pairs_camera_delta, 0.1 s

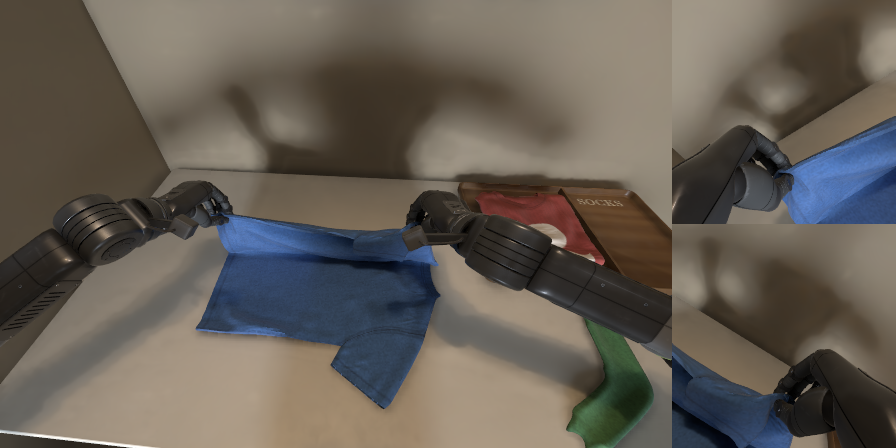R 151 8 552, -18 38 91, 1 -92 38, 0, tips 16 45 122, 22 59 126, 4 57 124, -12 52 122, -27 54 109. L -225 -11 575, 24 40 88, -14 92 -37, 0, tips 17 -47 121, 21 -59 126, 4 -54 124, -12 -51 122, -28 -53 109. Base. Head 6 41. Camera 1330, -1 -69 -72

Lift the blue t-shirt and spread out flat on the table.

R: position x=-2 y=+15 z=-15 rotation rx=+0.9 ry=+0.1 rz=-0.1 thumb thumb_x=+2 thumb_y=+17 thumb_z=-7 index index_x=-2 index_y=-16 index_z=-6 middle middle_x=+1 middle_y=-4 middle_z=-2 ring ring_x=+0 ring_y=+0 ring_z=+0 little little_x=+0 little_y=+0 little_z=+0 | L: position x=-2 y=+15 z=-14 rotation rx=+0.4 ry=-0.1 rz=-0.2 thumb thumb_x=+2 thumb_y=-15 thumb_z=-7 index index_x=+0 index_y=+16 index_z=-6 middle middle_x=+0 middle_y=+2 middle_z=-1 ring ring_x=+0 ring_y=+0 ring_z=+0 | base forward=+0 left=+0 turn_left=+0.0 | head pan=+0.1 tilt=+0.0
